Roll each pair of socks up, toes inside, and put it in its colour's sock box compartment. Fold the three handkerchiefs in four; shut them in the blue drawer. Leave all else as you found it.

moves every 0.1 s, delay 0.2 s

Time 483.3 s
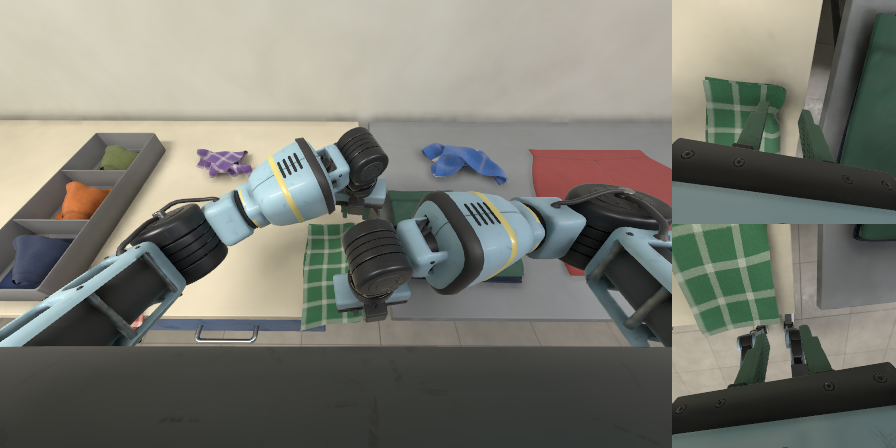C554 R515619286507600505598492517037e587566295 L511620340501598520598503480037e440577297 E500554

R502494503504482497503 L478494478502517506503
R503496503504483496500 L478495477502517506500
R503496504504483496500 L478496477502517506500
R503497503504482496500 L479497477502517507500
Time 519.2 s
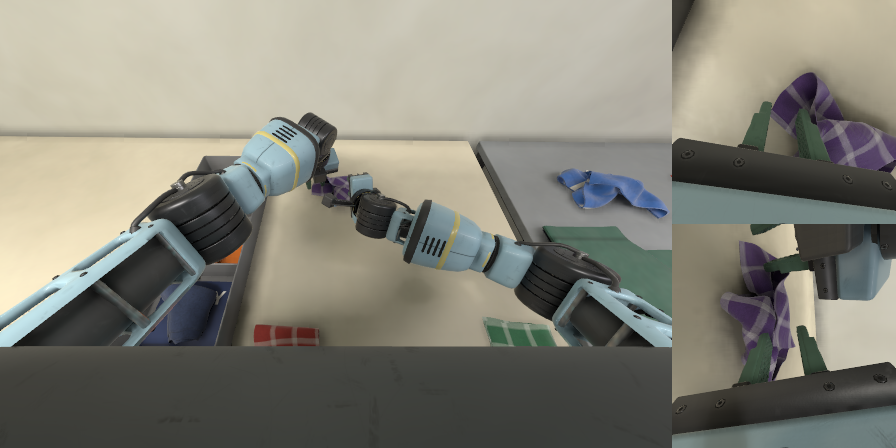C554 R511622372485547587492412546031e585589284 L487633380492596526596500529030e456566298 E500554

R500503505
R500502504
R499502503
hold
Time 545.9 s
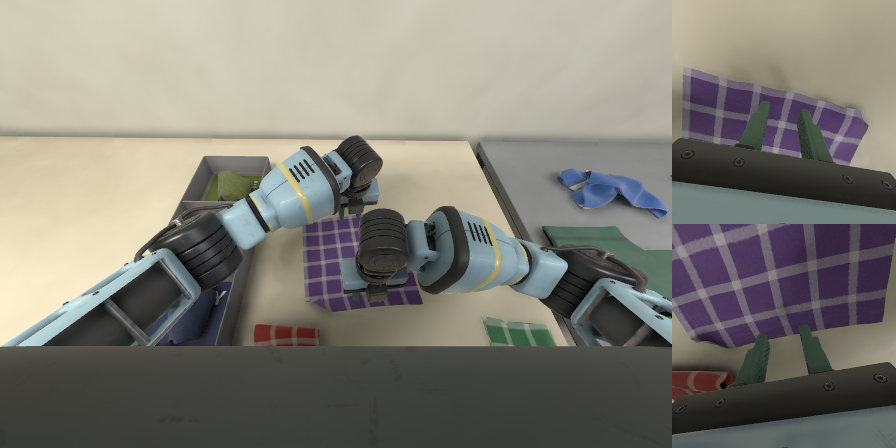C554 R516630296499600500599501510037e592587283 L511631349498598517599500511034e449580294 E500554

R500509500 L500509501
R500511500500500499500 L501510501
R500510500 L501510501
R499508499 L500508500
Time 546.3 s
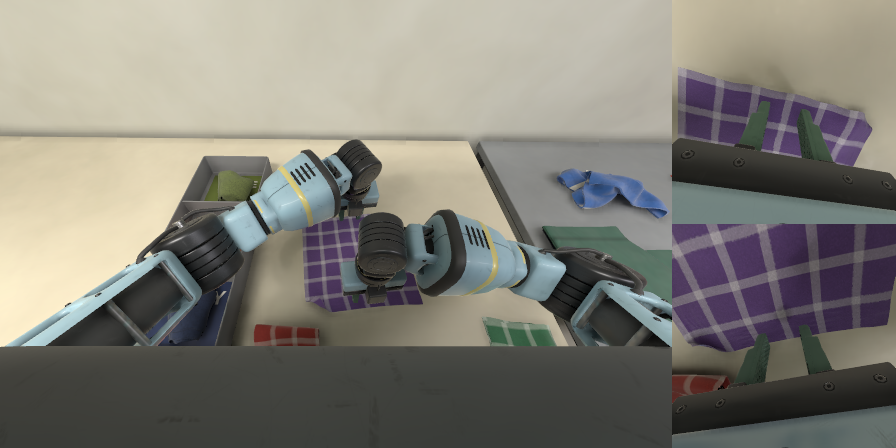C554 R516633296500600500599500510037e592589282 L511634349498598517599500511034e450581293 E500554

R499506499 L500506500
L500503500500501499500
R500501501
L500500500500500500500
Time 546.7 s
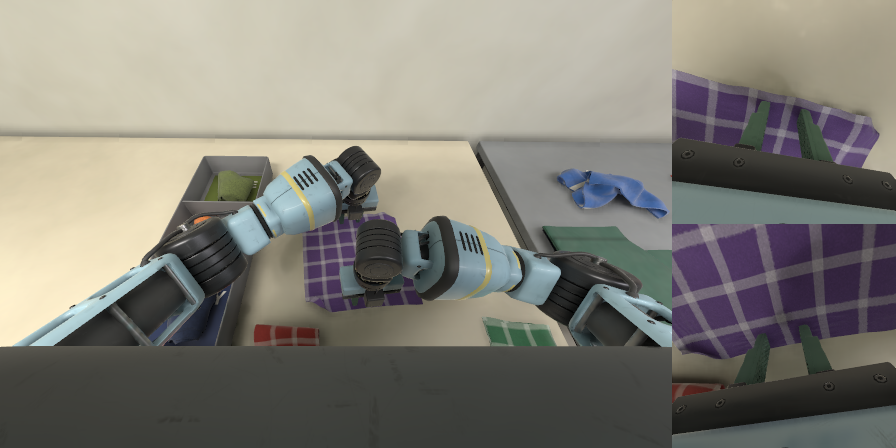C554 R516636295500600500599500510037e591590281 L511637350498598517599500511034e450582293 E500554

L500500500
hold
R500501500 L500501500
R500502500 L500502501
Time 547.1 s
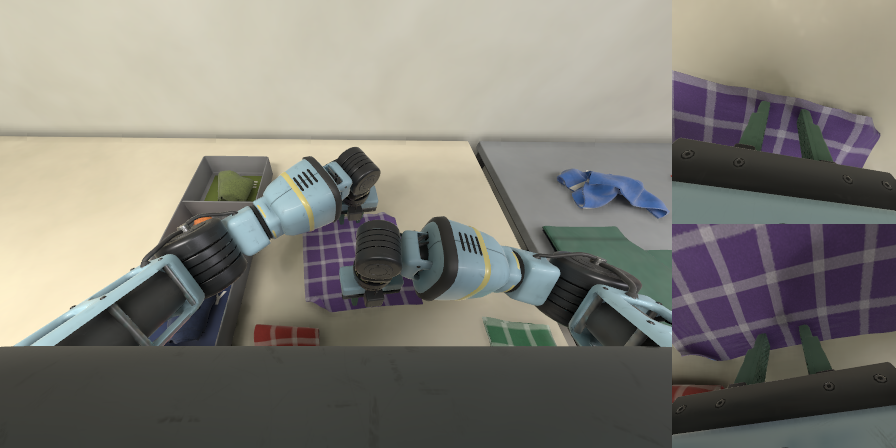C554 R516637296500600500599500510037e591590281 L511637350498598517599500510034e450582293 E500554

R500503500 L500503501
R500503500 L500504501
R500503500
R500503500500500500493 L499503500500500500496
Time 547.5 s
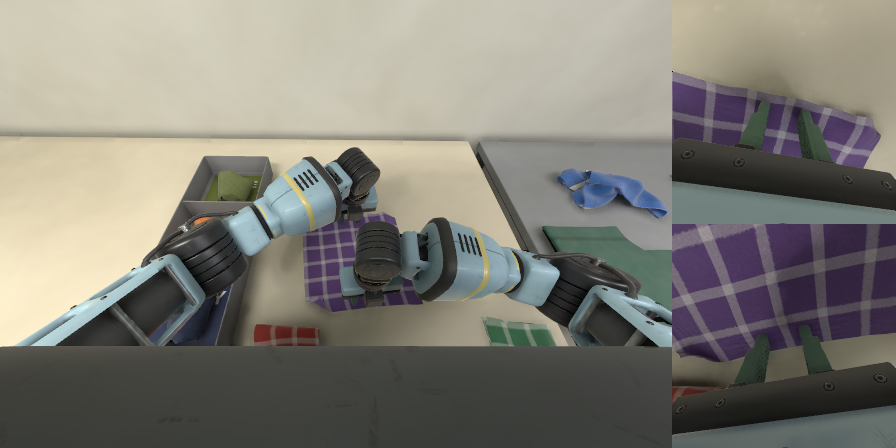C554 R516637296500600500599500510037e591590281 L511638350498598517599500510034e451582293 E500554

hold
hold
hold
R500503500500499500494 L500504500500500500494
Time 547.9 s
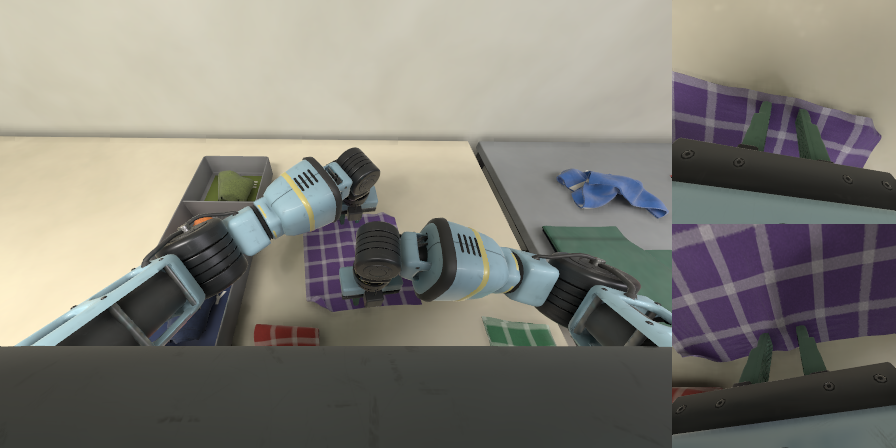C554 R516637296500600500599500510030e591590281 L511638350498598518599500510030e451582293 E500554

L500503500
R500502500500500500494 L500503500500500500494
hold
R501502500500500500494 L499503500500500500494
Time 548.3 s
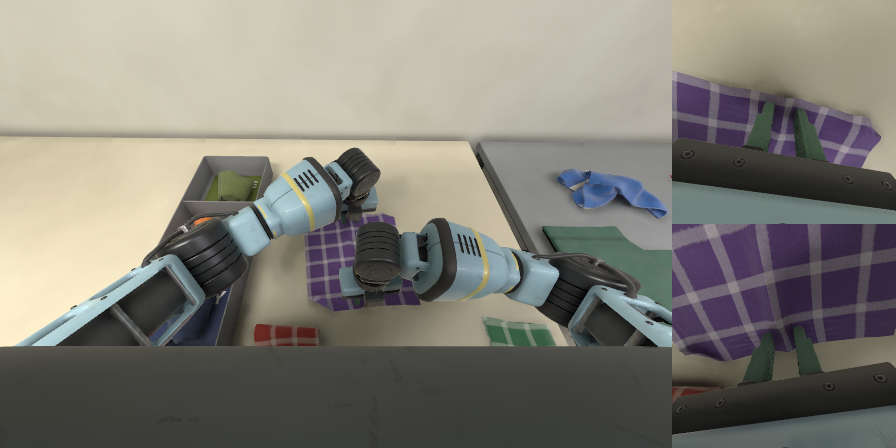C554 R516637296500600501599500511019e591590281 L511638350498598518599500510019e451582293 E500554

hold
R500503499
hold
R500503500499500500494 L500503500499500500494
R500503500499500500494 L500504500499500500494
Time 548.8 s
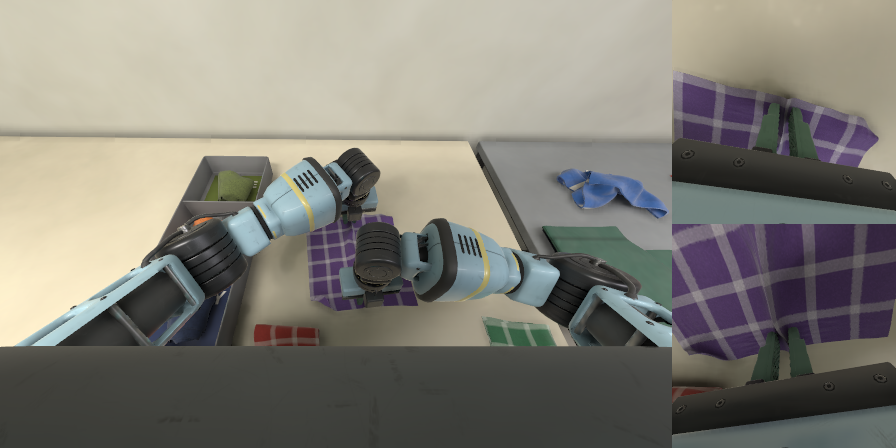C554 R516637296500600501599500511013e591590281 L511638350499598518600500510013e450582293 E500554

R501502500500500500495 L500503500500500500495
hold
R501503500
hold
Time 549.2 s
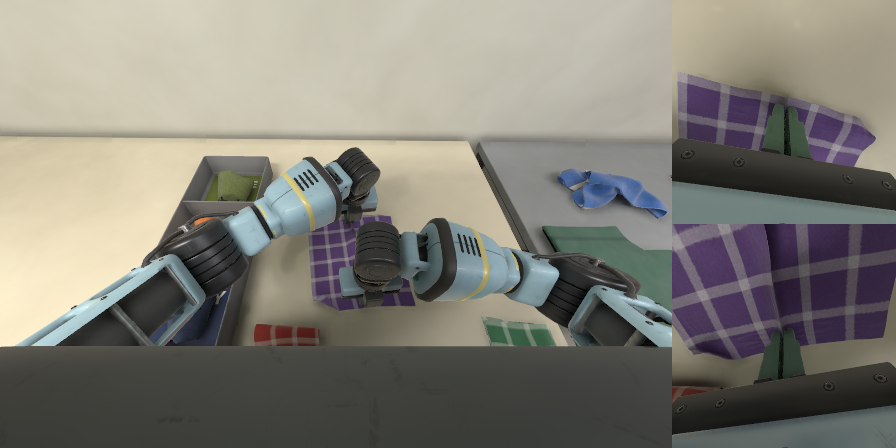C554 R516637296500600500599500511002e591590281 L511638350499598518600500510002e451582293 E500554

L499504501
hold
L499503500
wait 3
R501498500 L499498500
R501492500 L499493500
R500484500 L500484501
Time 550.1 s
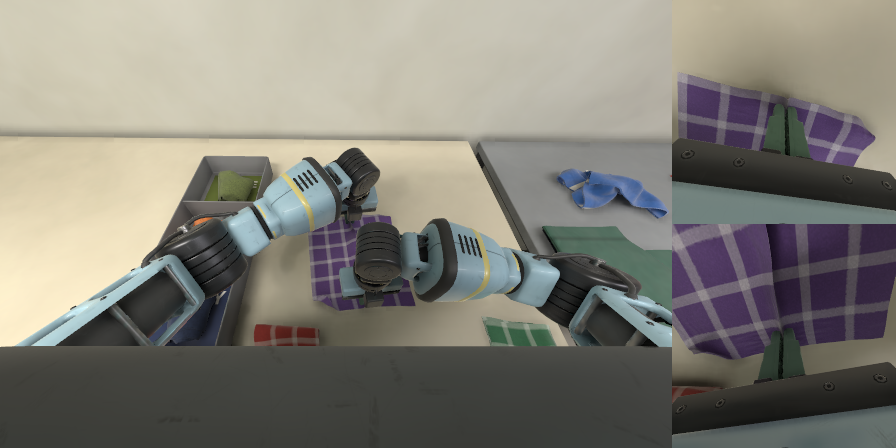C554 R516637296500600501599500511002e591590281 L511638350499598518600499510002e450582293 E500554

R499479500 L500478500
R499477500499500500500e499485511 L500477500499499500500
R499477500e500478515 L500478500
R499477500e500475515 L501477500
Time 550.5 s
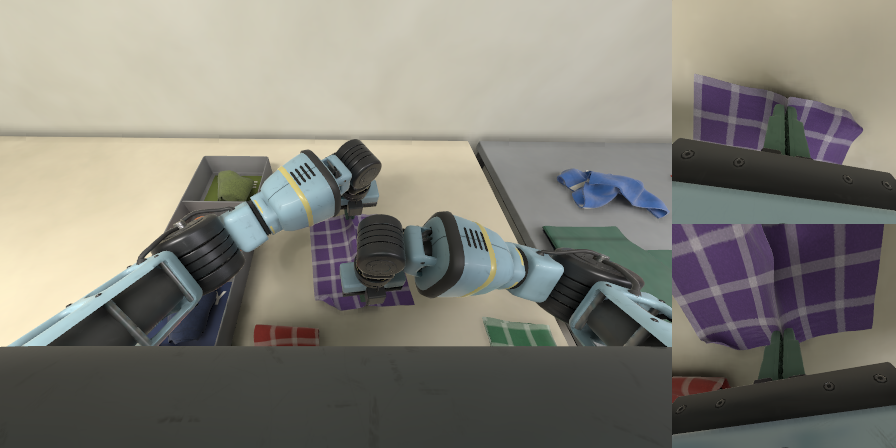C554 R516630296500600500599500511002e591586284 L511630350499598518600500510002e449579294 E500554

R499477499499501500500e500475514 L500477500
R499477500500502500500e500474513 L501477500500502501500
R499478500500503500500e499475512 L501478500500503501500
R498477500500504500500e498479509 L502477500500503500500
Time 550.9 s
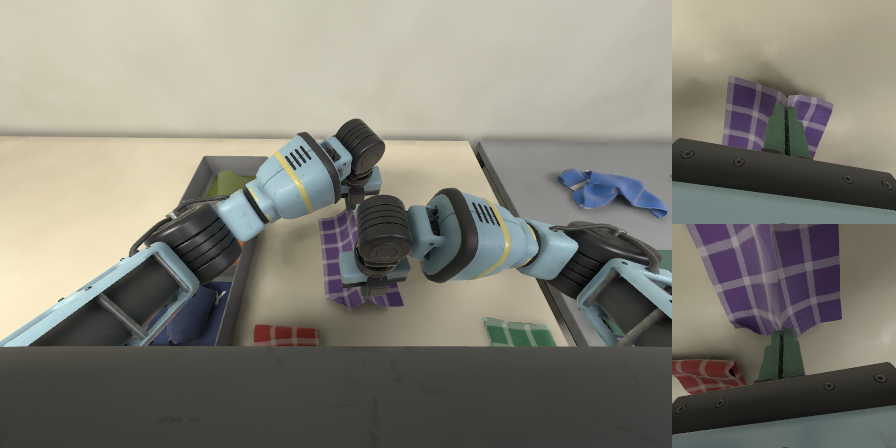C554 R515620295500600500600500510002e592575290 L511620350498599517599500510002e449575296 E500554

R498477499499504500500e497479509 L502478499500503500500
R497477499500503500500e497476509 L503477499500504500500
R497478499500503500500e496479508 L503478500499504500500
R497477500500504500500e496477507 L504477500500504500500
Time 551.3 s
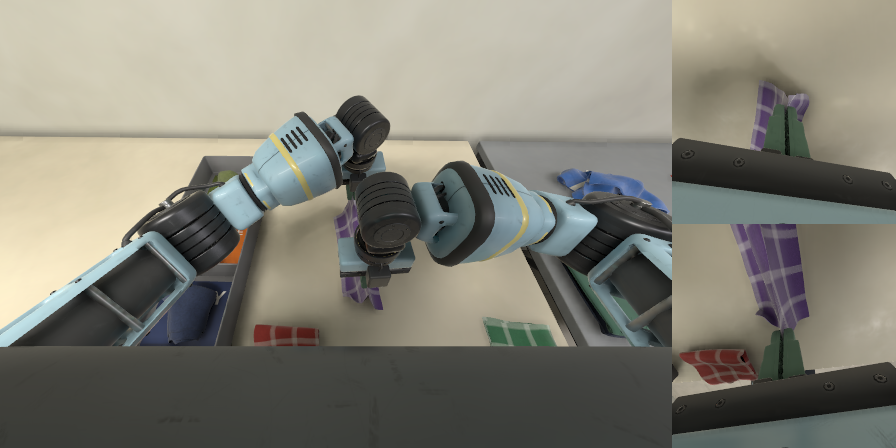C554 R515611295500600500600500505002e591568293 L511612350499598517600500506002e449572298 E500554

R497479500499504500500e497477506 L504480499500503500500
R497482500499503500500e497480505 L503482500500503500500
R498487499 L502487500
R499493499500501500500 L501494500500501500500
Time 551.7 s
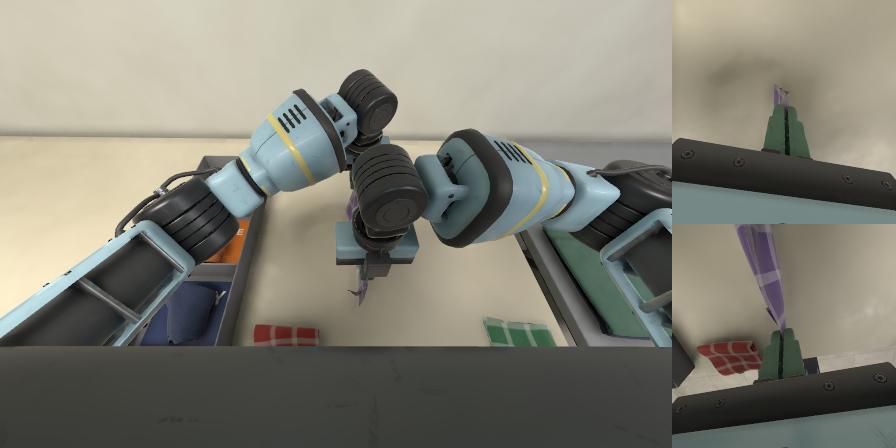C554 R513601295500600500600500499002e590556296 L513601350500599517600500500002e451566300 E500554

hold
hold
hold
hold
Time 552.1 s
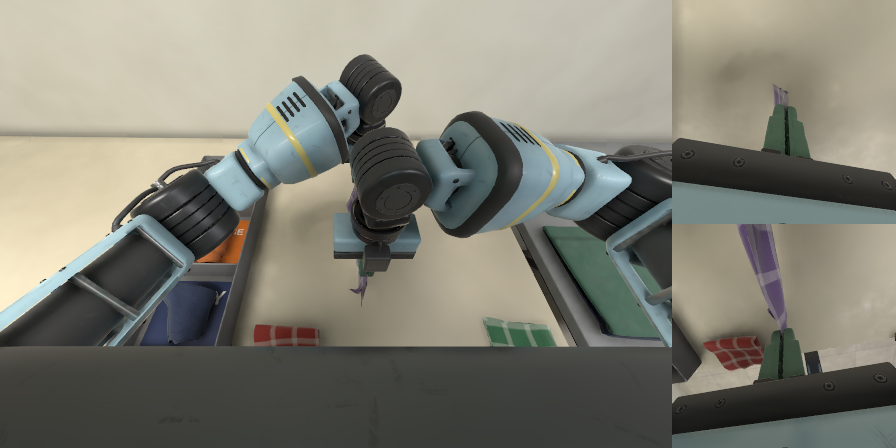C554 R513598295500600499600500498002e589555297 L513598349500599517600500499002e451565300 E500554

hold
hold
hold
hold
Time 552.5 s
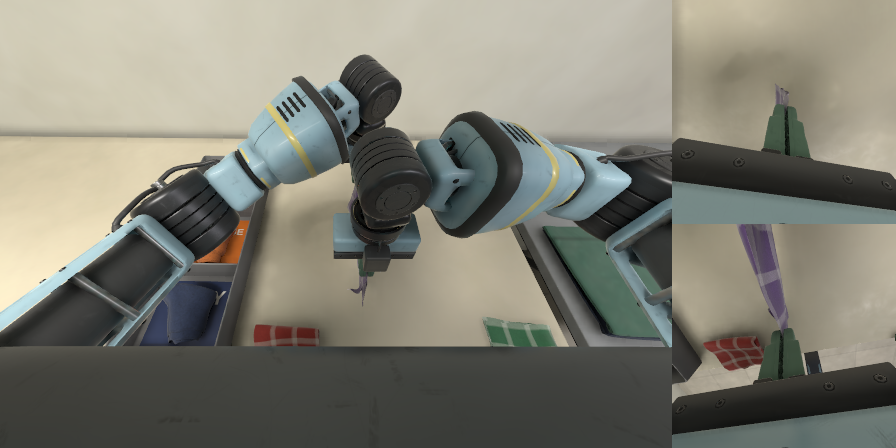C554 R513598295500600499600500498002e589555297 L513598350500598517600500499002e451565300 E500554

hold
hold
hold
B496496500
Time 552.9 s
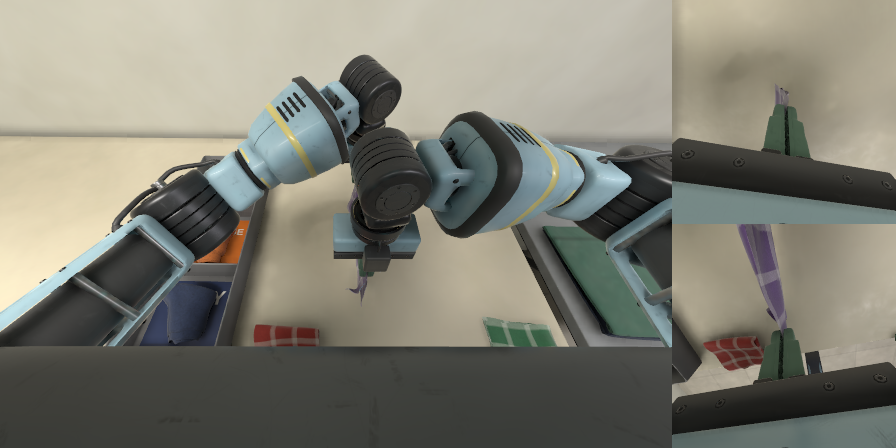C554 R513598295500600499600500498002e589555297 L513599350500599517600500499002e451565300 E500554

B489489500
L502499498 B482482500
R503499498501500500500 B476476500
B471471499
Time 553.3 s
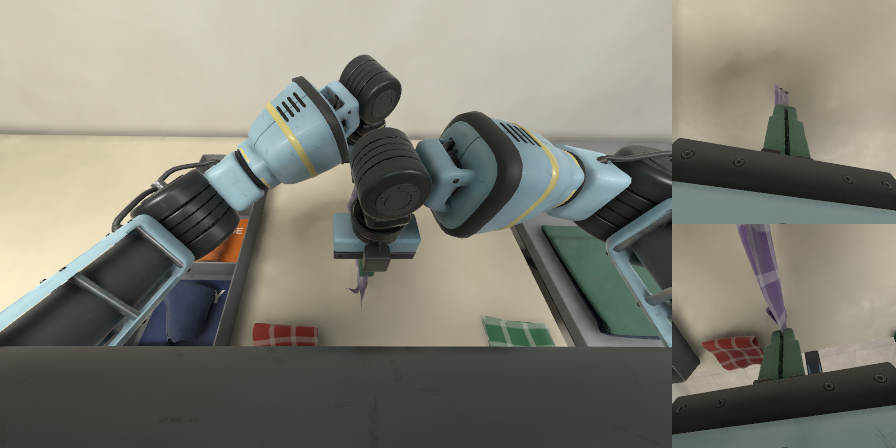C554 R513598294500600499600500498002e591555295 L514599349500599517600500499002e453565298 E500554

B468468499
B467466500
R500500499 B467466500
B469469500
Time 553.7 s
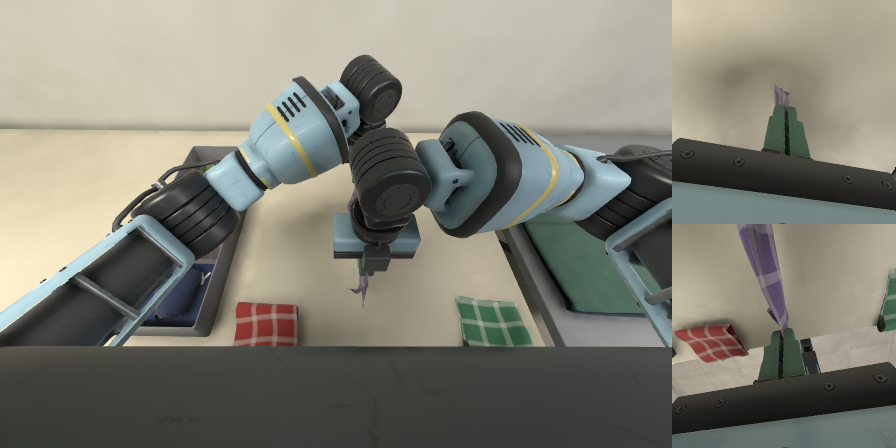C554 R513598295500600500600500498002e591555295 L514599349500599517600500499002e453565298 E500554

B473473500
B478478500
B484484499
B491491500
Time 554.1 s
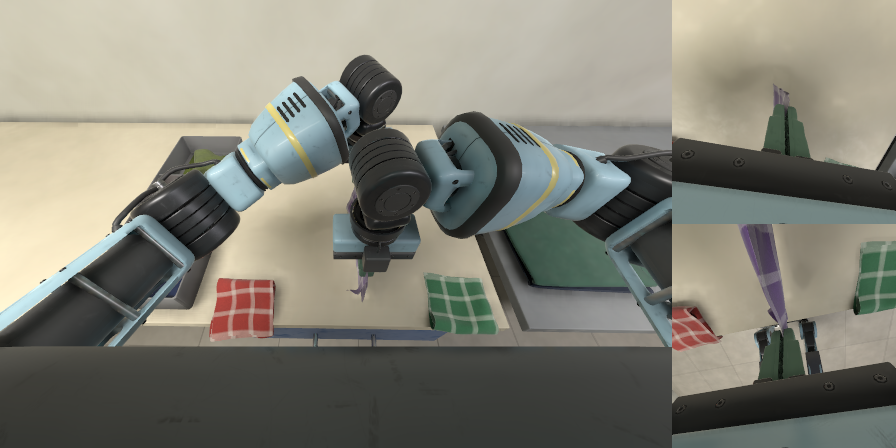C554 R513598295500600500600500498002e589555297 L513598349500598517600501499002e451565300 E500554

hold
hold
hold
hold
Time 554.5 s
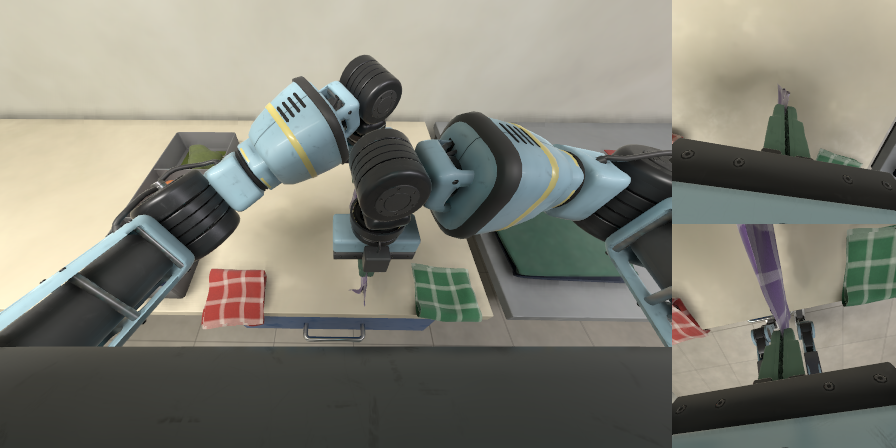C554 R513598295500600500600500498002e588555297 L513598350500598517600501499002e450565300 E500554

hold
hold
hold
hold
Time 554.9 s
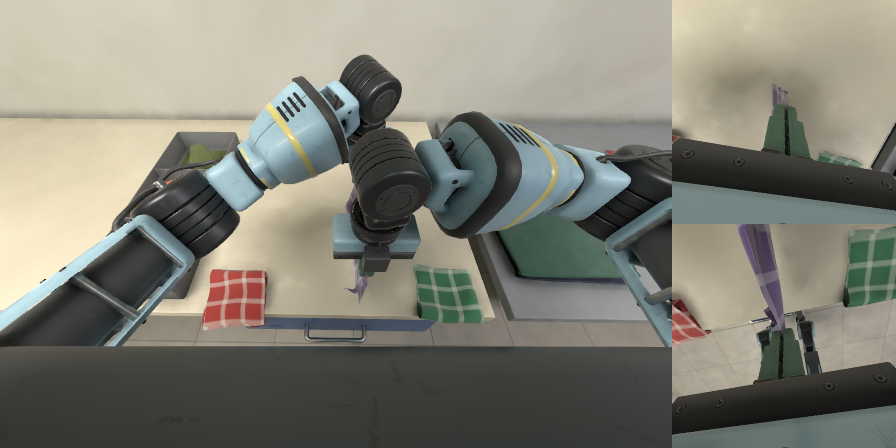C554 R513598295500600500600500498002e589555297 L514598349500598517600500499002e451565300 E500554

hold
hold
hold
hold
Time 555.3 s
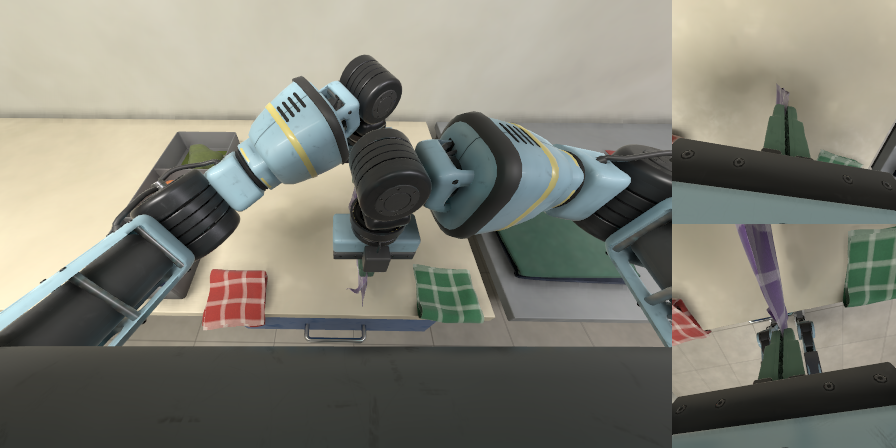C554 R513598295500600500600500498002e589555297 L514598349500599517600500499002e451565300 E500554

hold
hold
hold
hold
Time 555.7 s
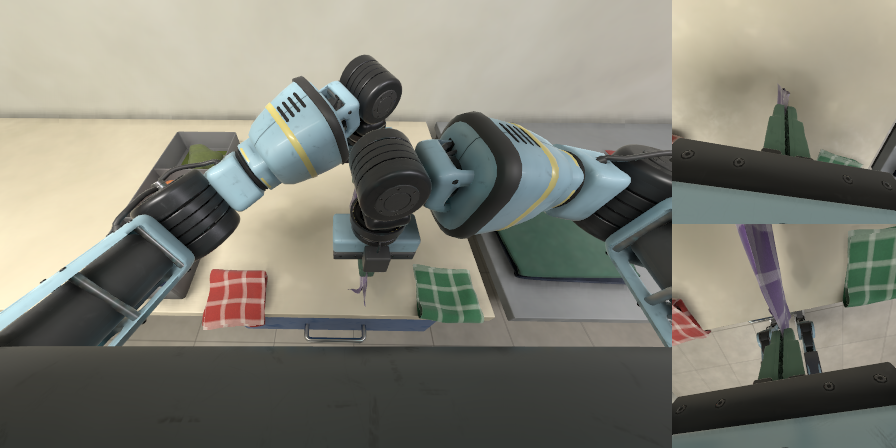C554 R513598295500600500600500498002e589555297 L514599349500599517600500499002e451565300 E500554

hold
hold
hold
hold
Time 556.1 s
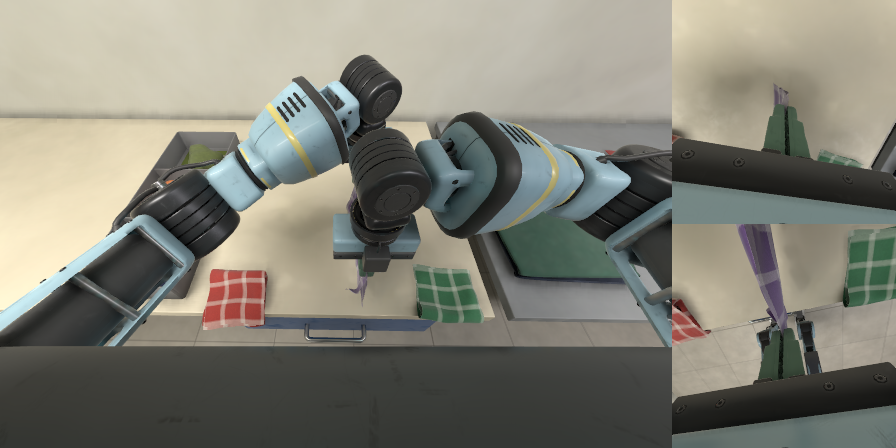C554 R513598295500600500600500498002e589555297 L514598349500599517600500499002e451565300 E500554

hold
hold
hold
hold
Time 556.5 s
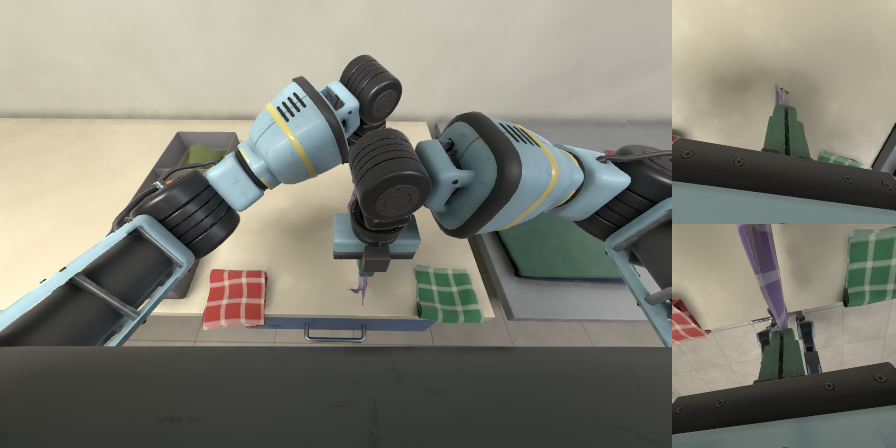C554 R513598295500600500600500498002e589555297 L514598349500599517600500499002e451565300 E500554

R496500500 L496500500
R490500500 L491500500
R484500500 L484500500
R481500501 L480500500
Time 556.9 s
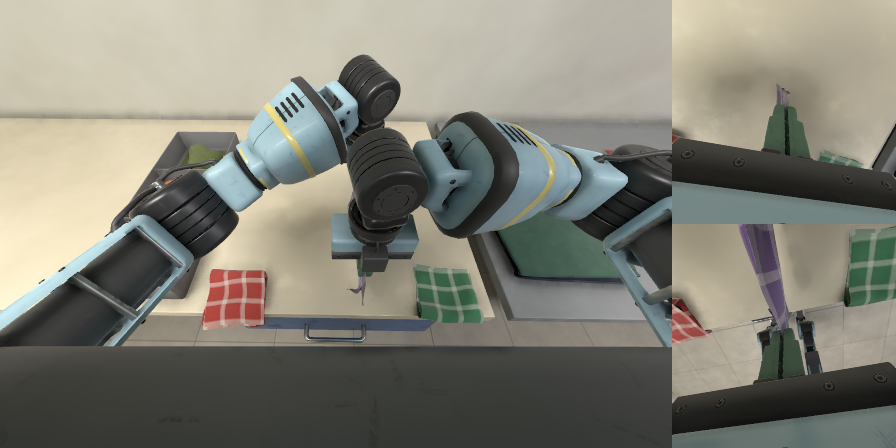C554 R511598295500600500600500498002e587555298 L512598349500598517600501499002e449566300 E500554

R480500501 L479501500
R479501501 L479501500
R479501500 L479500500
R479501500500500501500 L480500500e478499501
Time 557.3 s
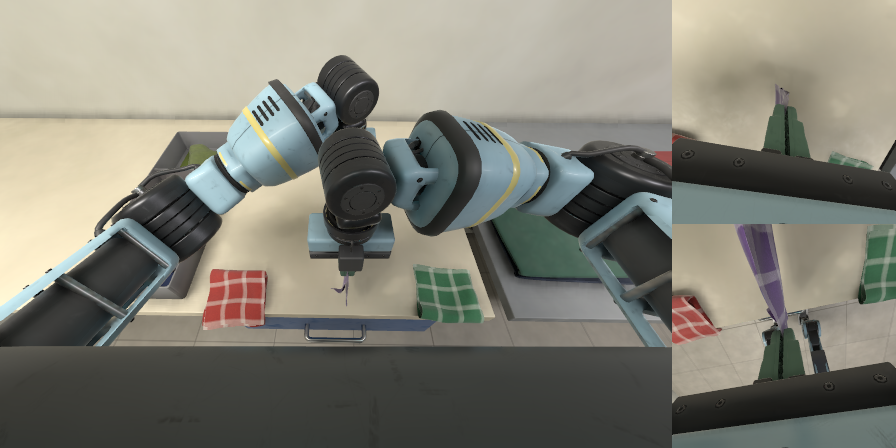C554 R502598295501600500600499498002e578555300 L503599350500598517600500499002e441568300 E500554

R480501500 L480501500e476495502
R480501500 L479501500e477497500
R478501500 L478501500
R476503500 L477503500
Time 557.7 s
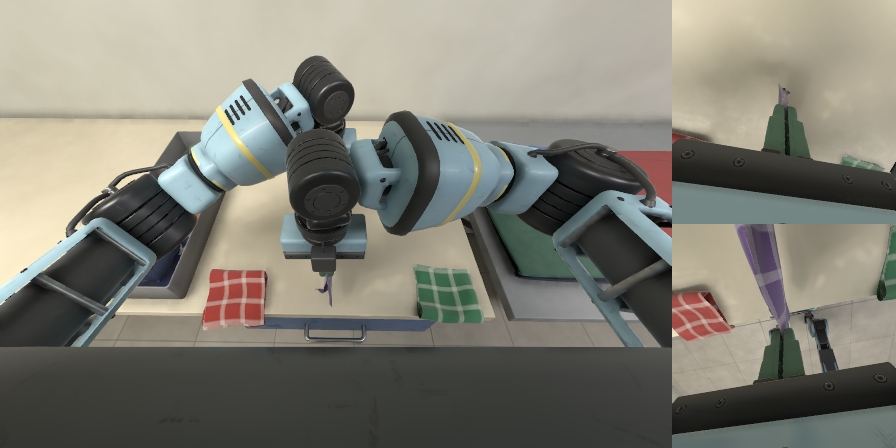C554 R494598295500600500600500498002e570555301 L494599350500598517600501499002e432567300 E500554

R475505500 L475505500
R476505500 L476505500
R481506500 L481506500
R487508500 L487508500
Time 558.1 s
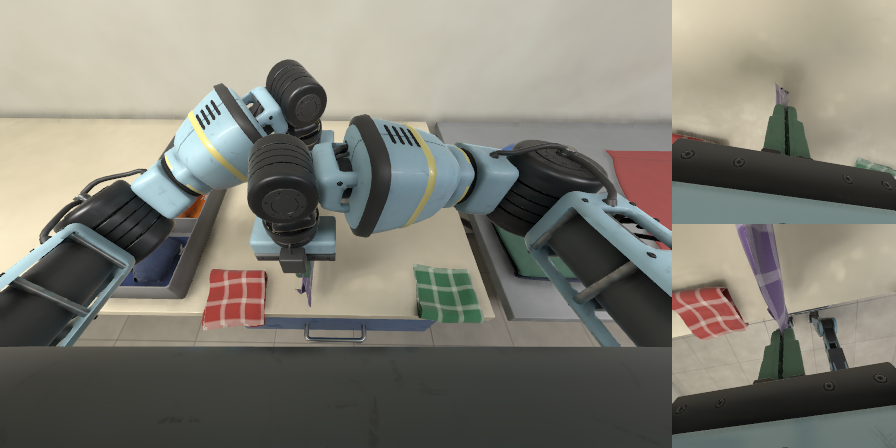C554 R484600296500600500600500498002e562556301 L485600350500599517600500499002e425569299 E500554

R497512500500500501500 L497512500500500501500
R505515500500500503500 L505515500500500502500
R510516500500500503500 L511517500500500503500
R513516500500500503500e518508499 L513517501500500503500
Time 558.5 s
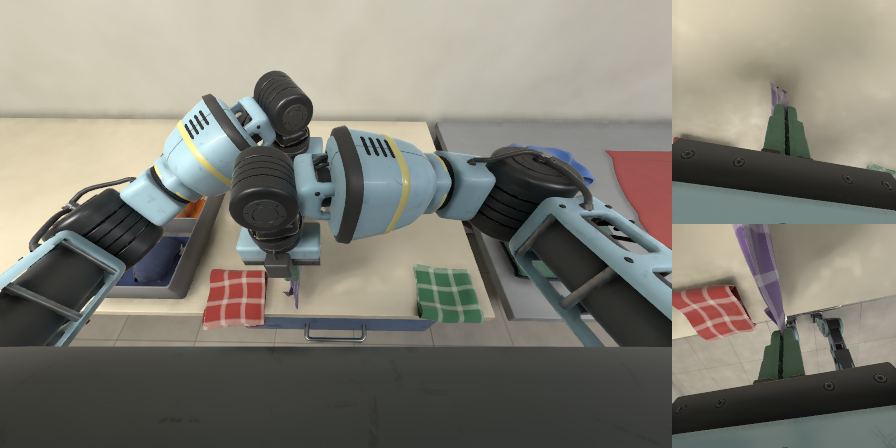C554 R481604296499600500600501498002e557558301 L481605350499599517600501499002e421572298 E500554

R514516499500500503500e520507498 L514516500500501503500
R515514500500500503500 L514514500
R515513500500500503500 L515513500501500502500
R515514500500500503500 L516514500500500503500
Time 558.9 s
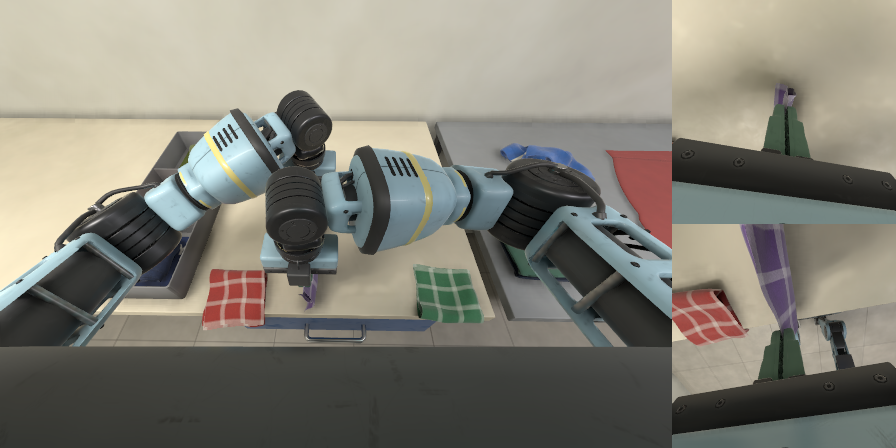C554 R487612296494600500600506498002e567563300 L488612350495598517600506498002e428574298 E500554

R515513500500500502500 L515513500501500503500
R515513500500500502500 L515513500501500503500
R515514500500500503500 L515514500501500503500
R515514500500500503500 L515513501501500503500
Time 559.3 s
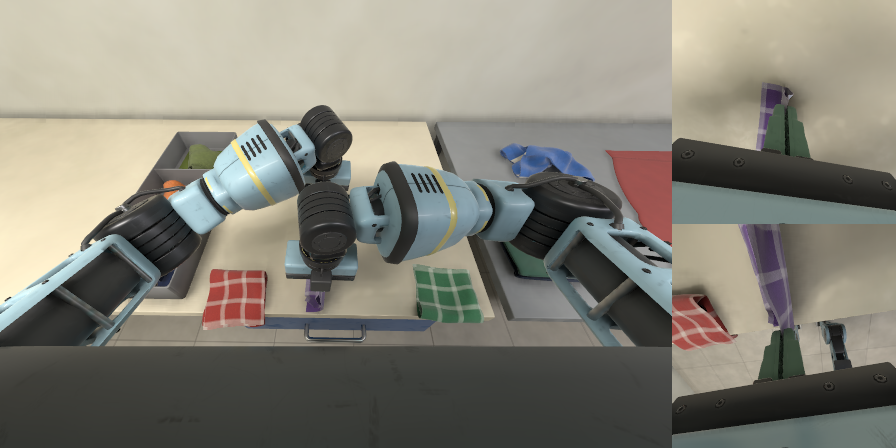C554 R493618295490600500600510499002e576567298 L494618350491598518599510498002e435575298 E500554

R515514500500500503500 L515513500501500503500
R515513500500500503500 L515513500501500503500
R515513499500500503500 L514514500502501503500
R514513500500500503500 L514514500502501503500
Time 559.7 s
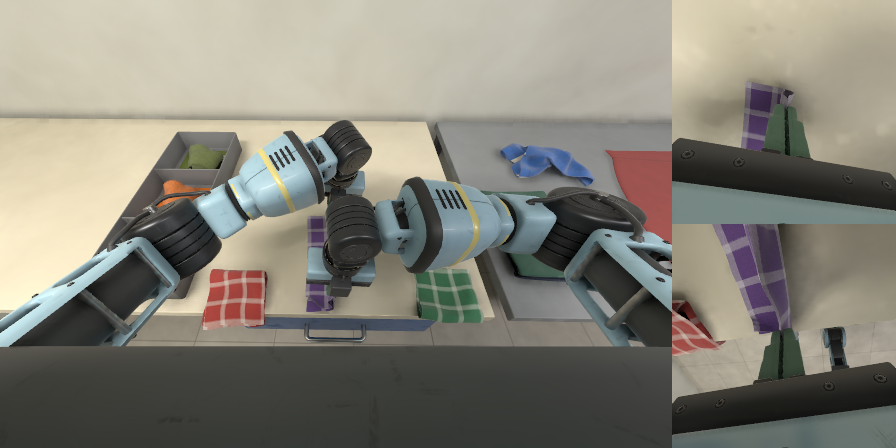C554 R500624295486599500599514499002e585570294 L501624350486597519599514499002e444576297 E500554

R514514500500500503500 L515514500501500503500
R515514499500500503500 L515514499
R516514499 L515513498500500502500
R515513498500500502500 L515513498500500502500
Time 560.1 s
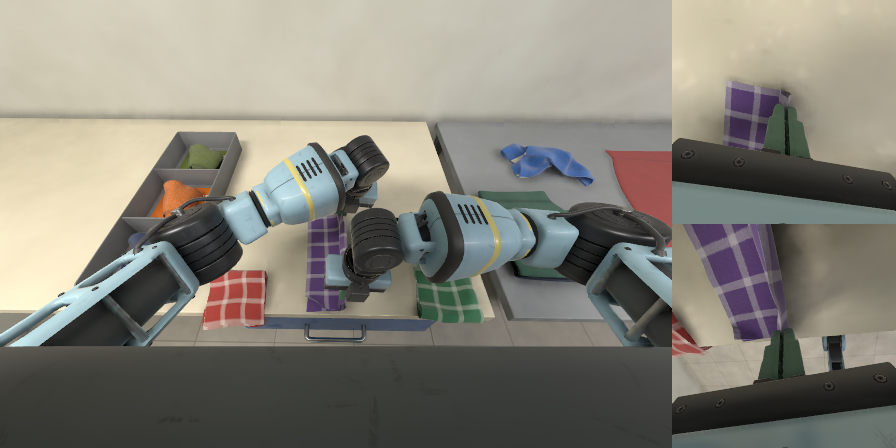C554 R505629295482598500598518499002e591573291 L506629350483596521598518498002e450576296 E500554

R515511495e518501491 L516512495500500502500
R515509491 L516510492
R513506488 L512506487e506501498
R509503484 L508502484
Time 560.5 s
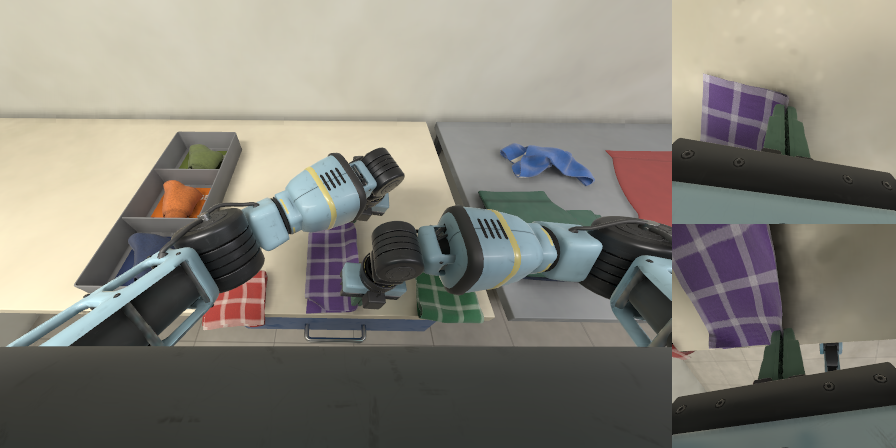C554 R512634293479598500598521499002e600575285 L514635347480596521598521499002e460577293 E500554

R504500485 L504500485
R501500488 L501501488
R500500493 L500500494
L500500498
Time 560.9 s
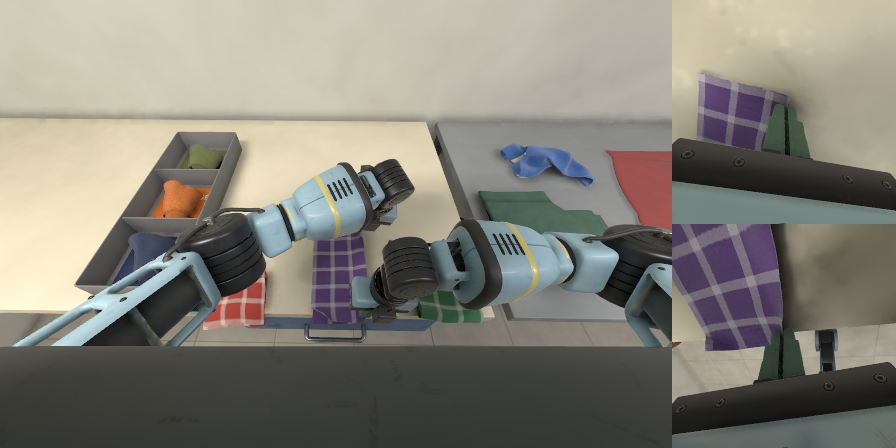C554 R515635287479598501598521499002e603576283 L516636341480596521598521498002e459579292 E500554

hold
hold
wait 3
R503500500500501498511 L503499500500500497511
R506499501500501495524 L506499500500500494524
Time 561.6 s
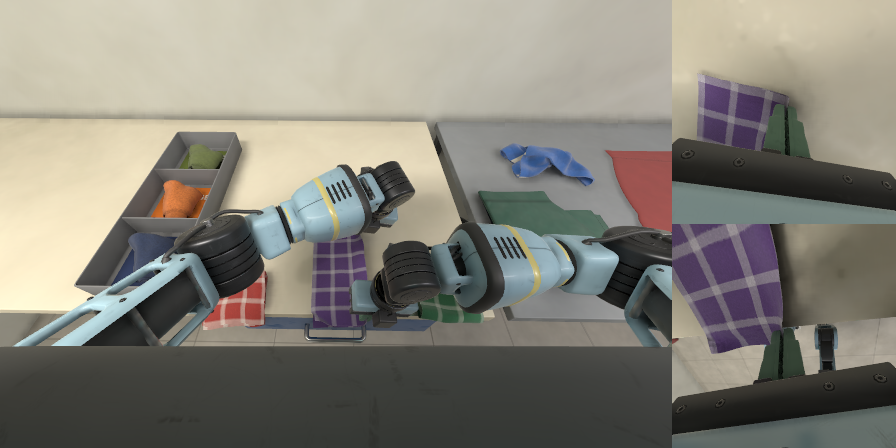C554 R515635286480598500598520499002e603576283 L516636341480596521598521499002e459579292 E500554

R507499501500500493500 L506499500500500493500
R506499500500500493500 L506499500500500494500
R504500500 L504499500500500496500
hold
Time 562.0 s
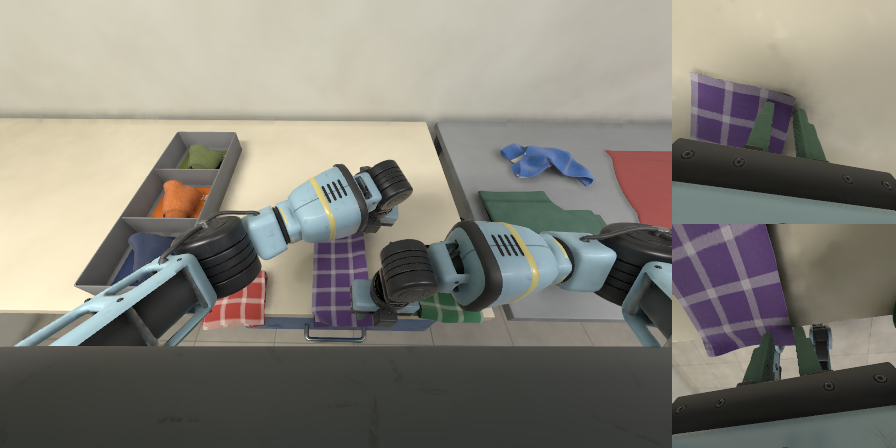C554 R517635287487599500599513498026e601575285 L518635341488597521599513499026e456580292 E500554

hold
hold
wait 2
R505499499499500496503 L506499501501501497503
R509496499499500492508 L510497501501501493508
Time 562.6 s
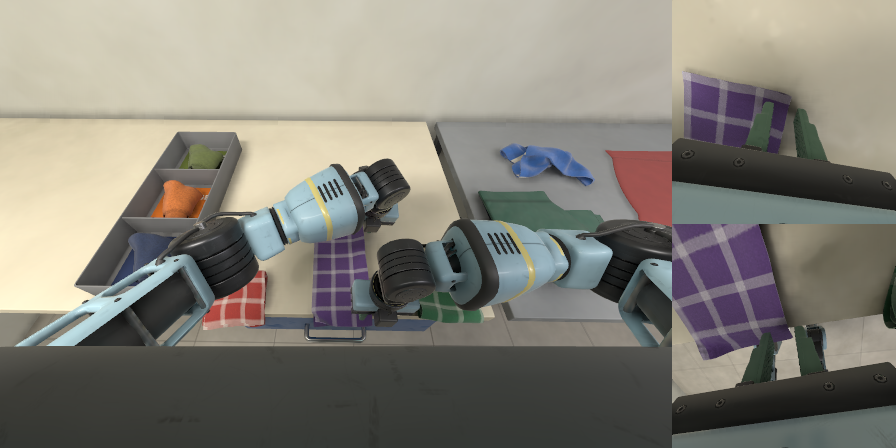C554 R518635287489599500599511498026e601575285 L519635341490597521599510499026e456580292 E500554

R507485500500499491500 L508487500500500491500
R503475500500499492500e488483514 L504476500498500492500
R500471500501497494500 L499470500497503496500
R500473500502494495503 L495471499498506499503
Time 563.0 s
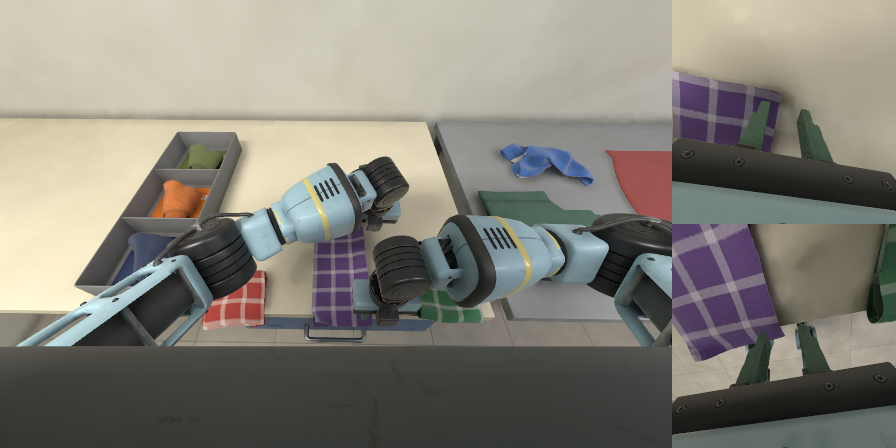C554 R521630286499600500600501499034e597570289 L522631341500598521600501498034e453580293 E500554

R500480502503489496500 L492478495500510502500
R501487503503485496500 L488486491501514505500
R502492503503483496500 L484490489502517507500
R502493503504483496500 L482491487502517507500e478496504
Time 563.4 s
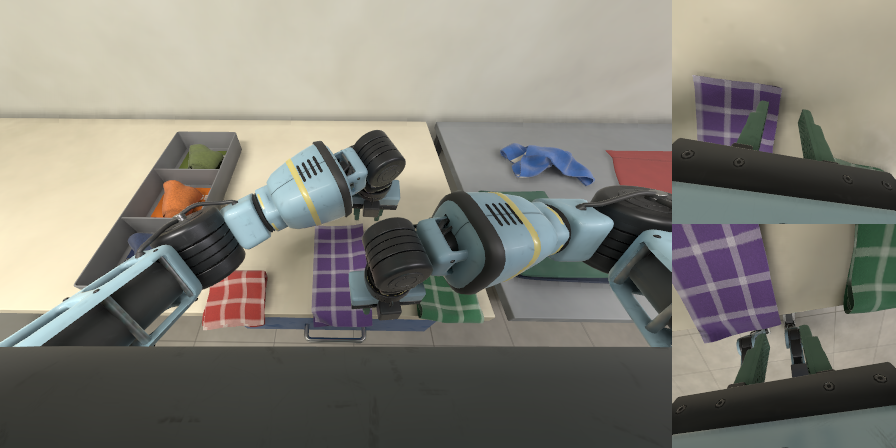C554 R520621286505600503600494508037e594565292 L520621340503598519599500489037e450578295 E500554

R502494503504483496500 L479493483502517506500e474497503
R503495502504483496500 L478493481502517506500
R503495503504483497500 L477494480502517506500
R503496503504482497503 L477495480502517507503
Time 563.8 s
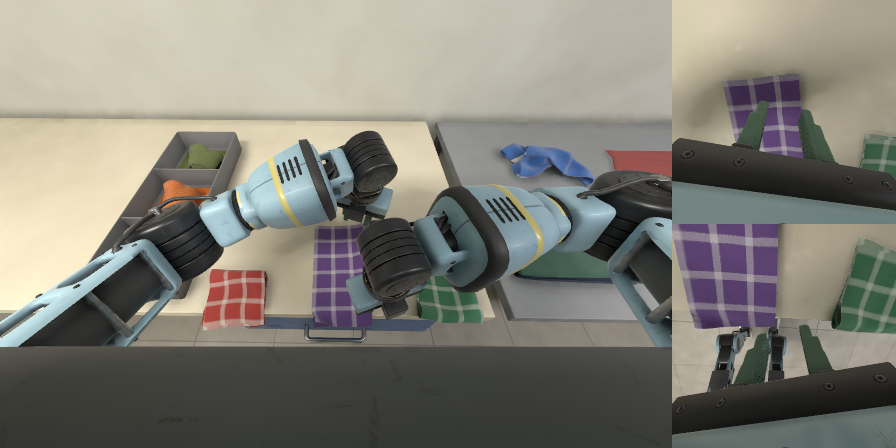C554 R521618288510599510594487532037e592561294 L512617334499597522593509465037e440577297 E500554

R502497503504482496500 L478496481502517507500
R502498503505483496500 L480497481503517506500e476491502
R501499503505483497500 L482499482503516506500e477490502
R501499503505483497500e499490502 L484499484503516505500e480493499
